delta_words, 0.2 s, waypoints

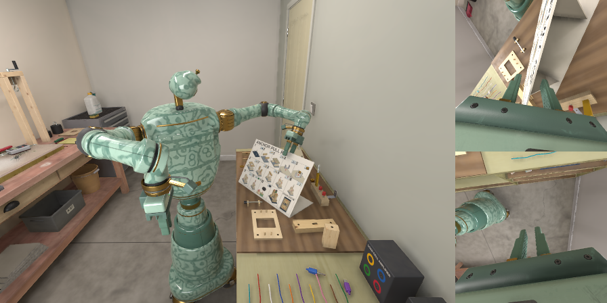R -184 413 435, 0 100 0, 8 0 -100, 17. L 302 501 1034, -40 87 -28, 72 49 49, 40. Base. Camera 765, -2 41 91, 100 5 0

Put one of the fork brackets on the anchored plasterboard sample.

R right 0 L right 1 up 2 tipaway 0 B500500500
